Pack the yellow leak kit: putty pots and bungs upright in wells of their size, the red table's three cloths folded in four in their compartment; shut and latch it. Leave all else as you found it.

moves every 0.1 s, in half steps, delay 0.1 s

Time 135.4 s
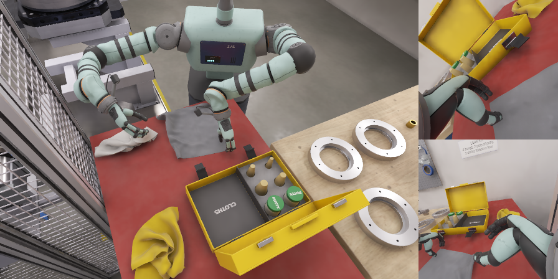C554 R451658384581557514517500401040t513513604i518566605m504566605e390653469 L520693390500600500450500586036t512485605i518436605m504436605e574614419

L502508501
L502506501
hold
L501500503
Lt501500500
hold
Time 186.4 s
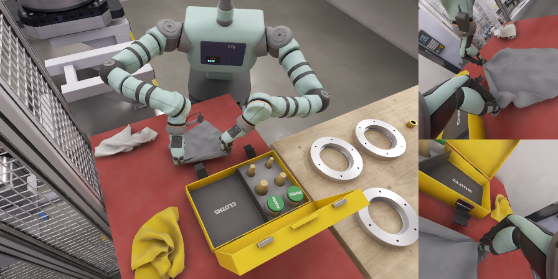C554 R480685366500600500495500400000t512533605i518541605m503539606e419642432 L521684381500600500587500550000t515469605i517457605m503462605e605661421

hold
hold
Rt503522490i498489494m501496496
Rt501503498i500507501m500511501
Rt500485499i500517501m500521500
Rt499480500i496522501m500522500
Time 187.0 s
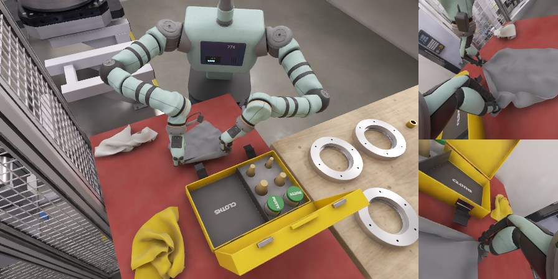C554 R480685366500600500495500400001t513533604i520546606m503548606e419642432 L521684381500600500587500550000t515469605i517457605m503462605e605661421

Rt500478500i497519499m500517499
Rt500489500i498510499m500508499 Lm501509495
Rt500497500
hold
hold
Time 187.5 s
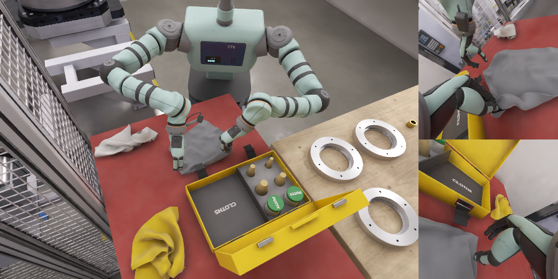C554 R480685366500600500495500400036t513515604i517564605m503564605e419642432 L521684381500600500587500550000t515469605i518457605m504462605e605661421

Rt500501500
hold
Lm500509494
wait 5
R500484506
R499468510
R497452516
R497444524
R497448541
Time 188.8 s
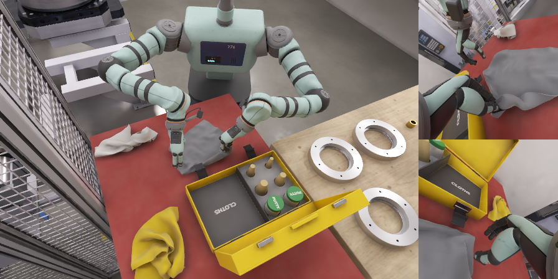C554 R480678368500600500495500400036t513515604i517564605m503564605e417637433 L521684381500600500587500550000t515469605i518457605m504462605e605661421

R501460561
R503474575
R505486582500498500500
R507492582e480498517
R512496581
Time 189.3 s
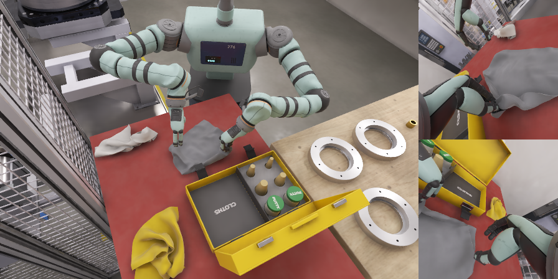C554 R480670386500600499496499400036t513515604i517564605m503564605e411631439 L521684381500600500587500550000t515469605i518457605m504462605e605661421

R521502578
R533504574
R546510567
R554514561
R557514558502498501500
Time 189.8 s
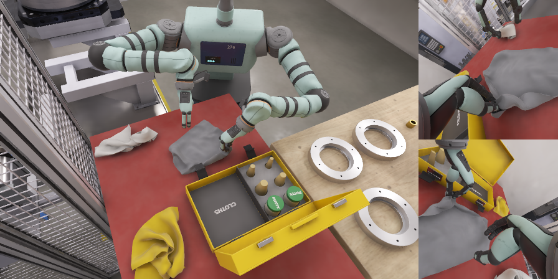C554 R488672405500600499496499400036t513515604i517564605m503564605e416629435 L521684381500600500587500550000t515469605i518457605m504462605e605661421

R557516558
R551528552e557486468
R540540540e550482476
R521548526e536496484
R507548511e516508490
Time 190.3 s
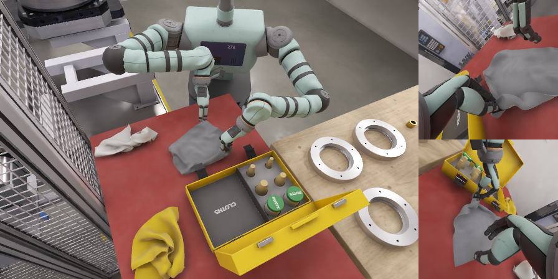C554 R501681418500600499497499400036t513515604i517564605m503564605e430625427 L521684381500600500587500550000t515469605i518457605m504462605e605661421

R501540503e506510494
R499526502e501508496
R499512502e501506498
hold
hold
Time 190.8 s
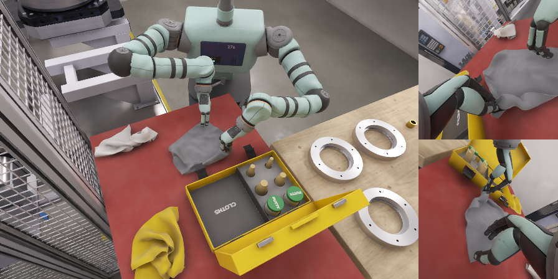C554 R502689419500600500497500400036t513515604i517564605m503564605e432627426 L521684381500600500587500550000t515469605i518457605m504462605e605661421

hold
R499502504
R499504504e502496501
R499508502e502490501
R497510501e502498501
